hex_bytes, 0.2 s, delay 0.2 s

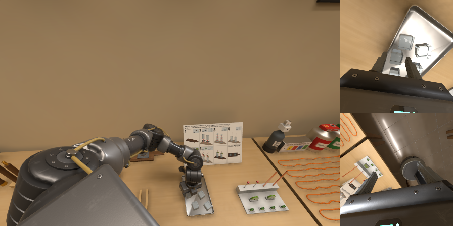R 596 473 -8, 0 100 0, -20 0 -98, 110. L 110 818 322, -1 100 0, 94 1 34, 51. Base. Head 41 37. Camera 856, 0 60 80, 100 0 0

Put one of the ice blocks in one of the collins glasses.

800800800800800800000800800800800800800C48800800800800800
